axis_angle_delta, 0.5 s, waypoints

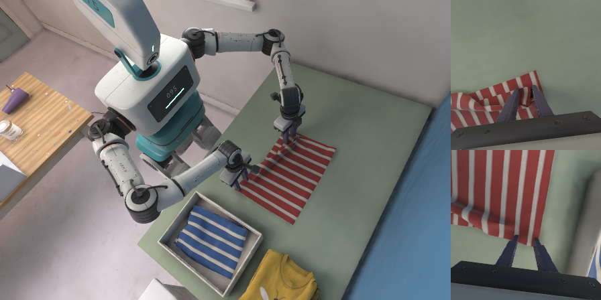R 419 -61 14, 1 0 -100, -1 -100 0, 41. L 477 216 16, 0 0 -100, 18 98 0, 35. Base. Camera 770 -321 1004, -43 30 -85, 80 57 -20

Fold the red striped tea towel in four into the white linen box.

right position: 0.0 0.6 -0.3; rotation: -0.45 0.89 -0.09 0.4; gripper: 3.1
left position: 0.0 -0.3 0.0; gripper: 1.8
base: 0.0 0.0 0.0
